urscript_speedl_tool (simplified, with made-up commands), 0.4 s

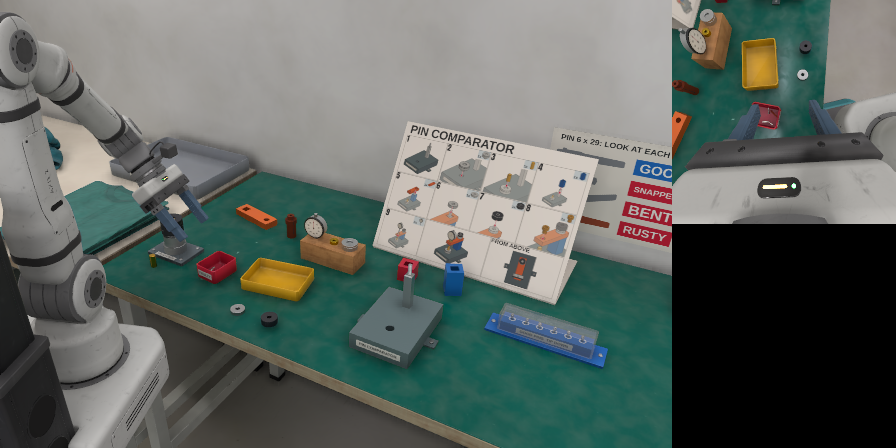R -298 594 1057, 58 79 -20, -34 1 -94, 70. Camera 746, 0 49 87, 100 0 0

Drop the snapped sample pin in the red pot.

speedl(in_tool([-0.002, 0.010, -0.002, 0.00, 0.00, 0.00]), a=5)
rq_move(92)
